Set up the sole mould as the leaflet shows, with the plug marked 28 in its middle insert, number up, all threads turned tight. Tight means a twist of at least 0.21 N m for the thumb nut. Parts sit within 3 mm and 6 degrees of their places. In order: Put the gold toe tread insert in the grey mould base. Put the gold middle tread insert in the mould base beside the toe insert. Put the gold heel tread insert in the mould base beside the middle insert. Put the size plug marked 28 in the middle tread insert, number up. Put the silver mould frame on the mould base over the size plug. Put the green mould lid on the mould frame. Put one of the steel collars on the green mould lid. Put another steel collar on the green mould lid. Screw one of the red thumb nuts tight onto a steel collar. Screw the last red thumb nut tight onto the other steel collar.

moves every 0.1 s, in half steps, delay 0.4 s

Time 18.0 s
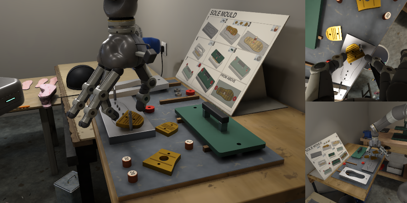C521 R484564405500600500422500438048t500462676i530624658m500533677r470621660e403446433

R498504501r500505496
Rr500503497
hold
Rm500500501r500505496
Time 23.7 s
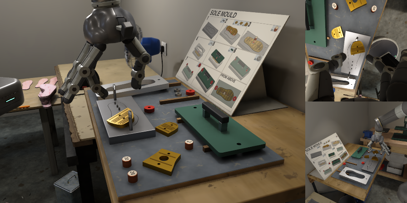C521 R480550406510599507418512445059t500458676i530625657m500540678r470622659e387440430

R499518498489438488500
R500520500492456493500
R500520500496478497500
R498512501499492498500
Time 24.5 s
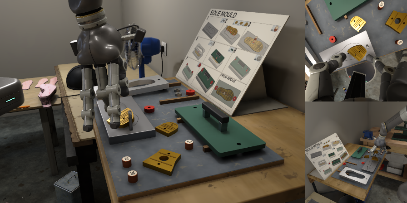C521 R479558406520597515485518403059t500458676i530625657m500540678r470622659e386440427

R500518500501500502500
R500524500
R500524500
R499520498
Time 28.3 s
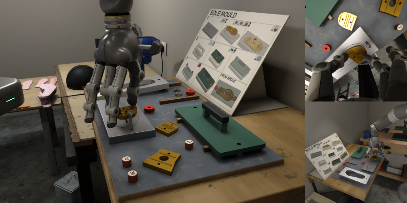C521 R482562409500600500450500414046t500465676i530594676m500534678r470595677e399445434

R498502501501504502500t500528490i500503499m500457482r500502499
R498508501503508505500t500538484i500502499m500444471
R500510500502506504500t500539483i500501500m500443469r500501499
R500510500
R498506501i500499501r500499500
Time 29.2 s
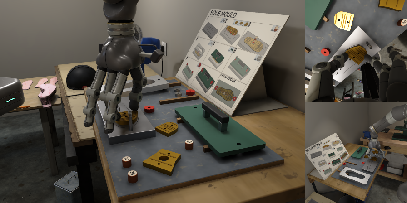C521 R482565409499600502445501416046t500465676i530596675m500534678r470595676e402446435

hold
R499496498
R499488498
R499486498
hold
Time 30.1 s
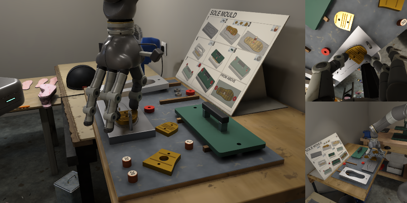C521 R482563409498600502445500416046t500465676i530595676m500534678r470595676e401446434

R499498503497502499500
R497500504496504497500
R497502504495504496500
R499504503495504496500
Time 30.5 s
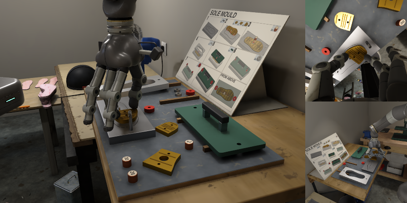C521 R482563409498600502445500416046t500465676i530595676m500534678r470595676e401446435

R499504503
R498506501
R499506498
R500506500
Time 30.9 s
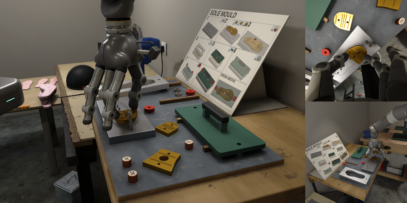C521 R482564410501600498443499418046t500465676i530595676m500534678r470595676e400445435

hold
hold
R500514500
R500520500
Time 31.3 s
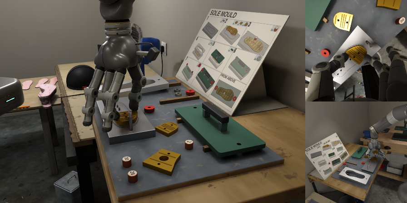C521 R482565410501600498443499418045t500465676i530595676m500534678r470595676e400445436

R500524500
R499524498
R499520498
hold
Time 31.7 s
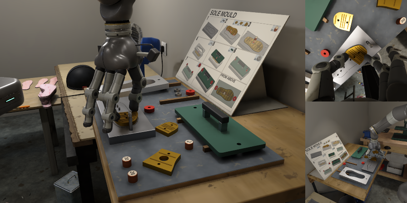C521 R482566410502600498443499418046t500466676i530595676m500534678r470595676e400445436

hold
R499514498t500535486i500502499m500447474r500503499
R499506498t500521494i500514493m500466488r500513493
R499502498t500504499i500517491m500491498r500521488
R499498498t500497501i500520487m500501500r500526483
R499492498i500514490
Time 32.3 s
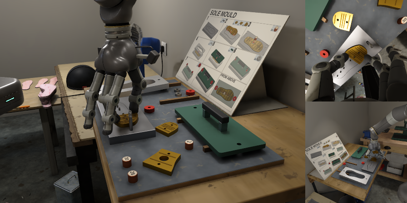C521 R482567410502600498443499418045t500466675i530595676m500534678r470595676e401445436

R500486500t500497500i500512490
R500490500t500498500i500509493m500501500
R500496500t500499500
Rr500501499
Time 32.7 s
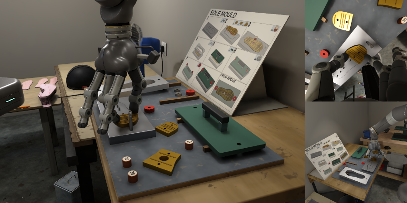C521 R482566410501600498443499418046t500465676i530613666m500534678r470618662e400445436

hold
Rt500505500m500495500
R499500498503500501500t500508500m500493500
R501498497504500503500t500510497i500498501m500485496r500499500
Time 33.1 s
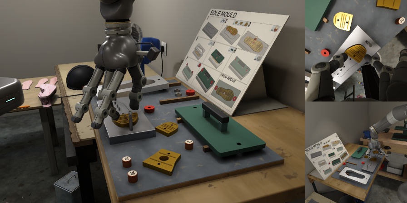C521 R482565410501600498443499418049t500462676i530625657m500535678r470624658e400445436

R501500497t500503500i500500499m500497500r500501498
Rt500505500i500501499m500496500
Rt500509498i500499501m500487497r500503497
Rt500524491i500496504m500465484r500501499
Rt500503499i500500501m500496499r500505495
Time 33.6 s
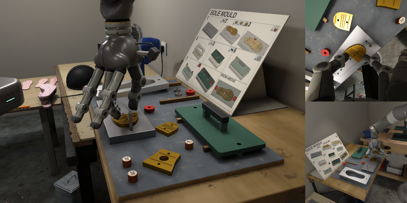C521 R482564410500600500443500418032t500470675i530623658m500525677r470621660e400445435

R500502500t500495503i500502498m500512505
R499508498t500490505r500507494
R499516498
R500522500r500503497
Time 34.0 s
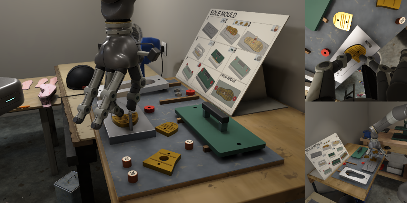C521 R482565410500600500443500418000t500483672i530622659m500505670r470618663e400445435

R498524501i500503497r500503497
R498532501t500497501i500503497
R500538500m500501501r500505496
R500538500i500503497
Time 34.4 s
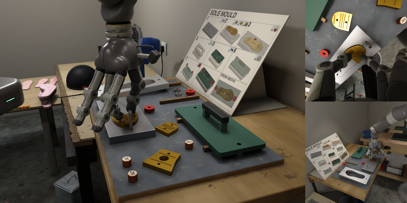C521 R482566410500600500443500418024t500475675i530621660m500523678r470623659e401446435

R500540500t500501500i500505496m500497500r500502498
Rt500507499i500502498m500488497r500497502
Rt500514496i500499501m500477492r500493506
Rt500521493i500495504m500467486r500492506
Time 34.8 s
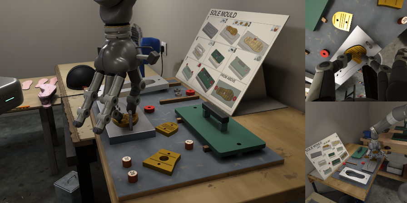C521 R482566410501600500443501418025t500476674i530619662m500524677r470623659e402446435

Rt500516495i500493505m500476489r500492506
R490528490t500484506i500505495m500523508r500506495
R490514490t500476508i500508493m500527509
R492498490t500473508i500511491
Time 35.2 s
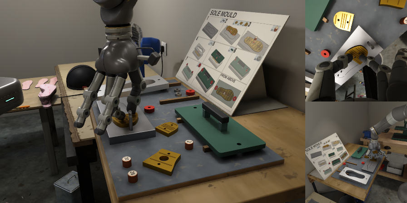C521 R483567411502600502443502418004t500482671i530618663m500509672r470620661e402446435

R497490499t500474507m500518505
R502484504t500480504m500512502
R501482502t500490501m500504500
R499486498t500505499m500500499
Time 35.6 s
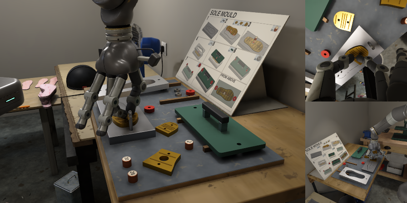C521 R482567409501600501443502418018t500477673i530620660m500518675r470623659e401446435

Rt500511498m500498500
Rt500511498m500498500
R500500500
Rt500504499
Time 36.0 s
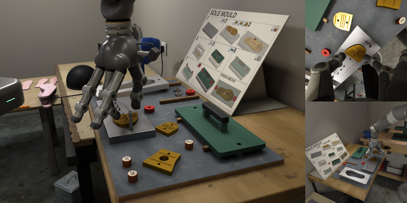C521 R482564410500600500443500418054t500455678i530625657m500533678r470624657e400445435

R500496500
R502484499
R503470494500494500500
R512460480500474500500
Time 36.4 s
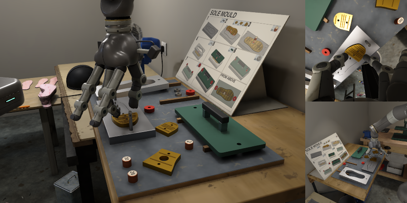C521 R482563410500600500443500418042t500466676i530625657m500531678r470624657e400445435

R521458463501454502500
R530468451501442502500
R533480448500436500500
R534488445500436500500
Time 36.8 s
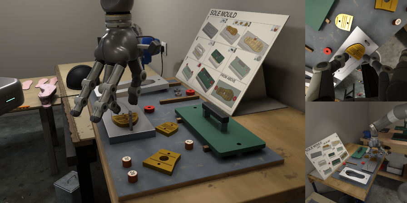C521 R482558409500600499447500415040t500467676i530625657m500531678r470624657e398444434

R533494443500434500500
R534500442502434499500
R535502444502434499500
R534506445500434500500
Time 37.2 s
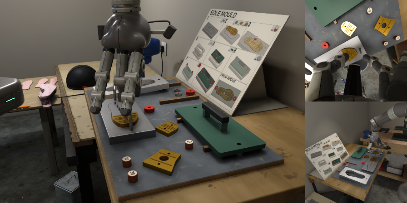C521 R489552398500600500489500401040t500467676i530625657m500531678r470624657e404447429

R534510445500436500500
R532518446499436498500
R531526449499436498500
R525540459499444498500
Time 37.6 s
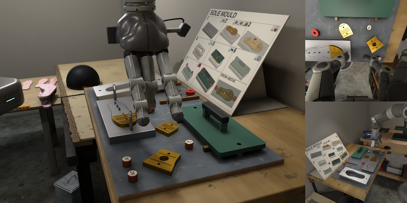C521 R497552386499600501539501408040t500467676i530625657m500531678r470624657e412452422

R518548470500458500500
R509542484500476500500
R503528494
R500514500
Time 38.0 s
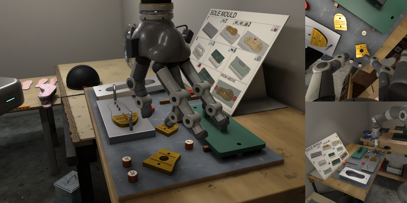C521 R504556374499600500577501437040t500467676i530625657m500531678r470624657e420458414

hold
hold
hold
R499508503
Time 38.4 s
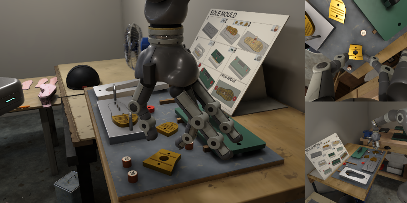C521 R505565371499600500586501449040t500467676i530625657m500531678r470624657e423461411

R499518503
R498522501
R500522500
R500520500
R500516500
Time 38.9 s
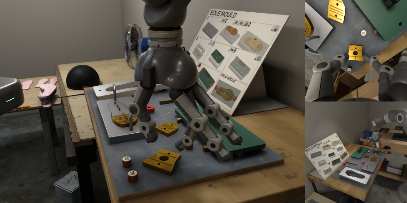C521 R505566371499600500586500449040t500467676i530625657m500531678r470624657e423461411

R500510500
R500506500
hold
hold
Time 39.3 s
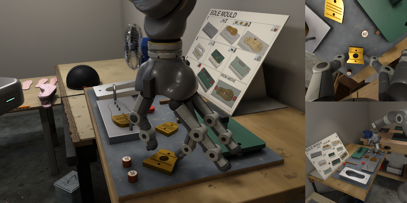C521 R505571371499600500586501449040t500467676i530625657m500531678r470624657e424463411

hold
Rt500505500m500495500
hold
Rt500505500m500495500
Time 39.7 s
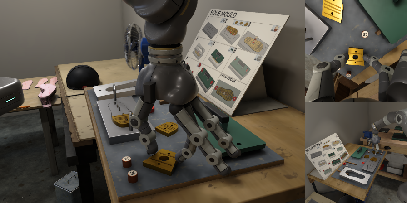C521 R505572371499600500586500449040t500467676i530625657m500531678r470624657e424463411

Rt500505500m500495500
Rt500505500m500495500
Rt500505500m500495500
Rt500505500m500499500
Rt500503499i500499501m500495498
Rt500509497i500496503m500484495r500497503
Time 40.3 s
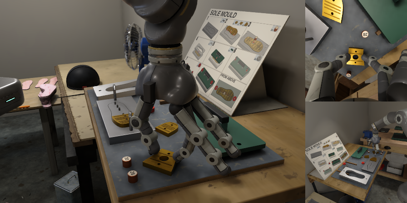C521 R505572371500600500586500449029t500473676i530625657m500525678r470624657e424463411

Rt500515494i500493506m500475490r500493506
Rt500517493i500493506m500471488r500493506
Ri500492506r500492506
Ri500492506r500492506
Ri500492506r500492506
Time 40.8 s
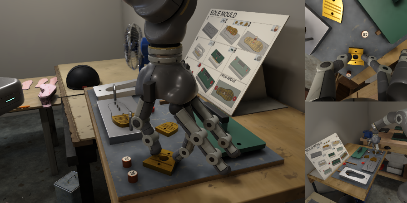C521 R505571371500600500586500449026t500475676i530621660m500525679r470622659e424463411

Ri500492505r500492505
R500490500i500492505r500492505
R500474500i500492505r500493504
R496446505499494498500i500492504r500493504
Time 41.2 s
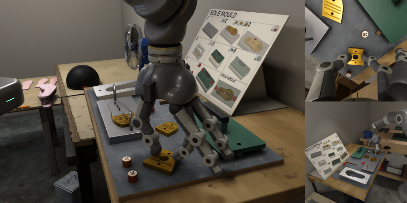C521 R505571371500600500586500449026t500475676i530613667m500525679r470613667e424463411

R491420516499486498500
R482416537500476500500i500496502r500494503
R472434557501468502500i500495502
R458458578501460502500
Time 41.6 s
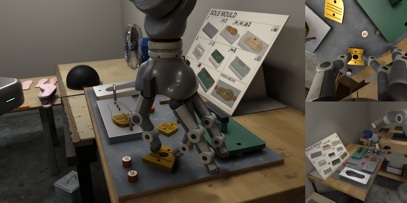C521 R505566371500600500587500450026t500475676i530603673m500525679r470604672e422461411

R449478599501454502500i500496502r500497501
R443492611499450503500
R442498614499450503500r500497501
R442502614501450502500
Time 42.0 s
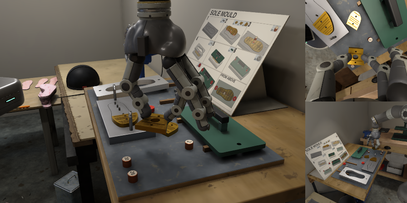C521 R499552383500600500596500472026t500475676i530597675m500525679r470599675e411452417

R442508610501450502500
R449522594501458502500
R463542570501472502500
R478550539503486501500
